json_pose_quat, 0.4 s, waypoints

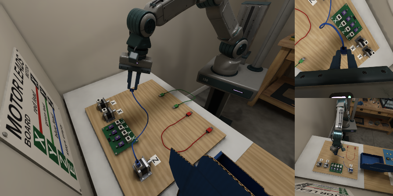R 707 -178 1082, 23 -11 -97, 63 -74 23, 16. Base. Camera 977 163 1397, -53 -52 -67, -66 75 -5
{"arm": {"position": [0.707, -0.178, 1.082], "rotation": [0.091, 0.928, 0.351, 0.091], "gripper": 0.016}, "base": [0.000, 0.000, 0.000]}

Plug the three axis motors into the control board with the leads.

{"arm": {"position": [0.725, -0.176, 1.065], "rotation": [0.046, 0.987, 0.034, 0.148], "gripper": 0.000}}
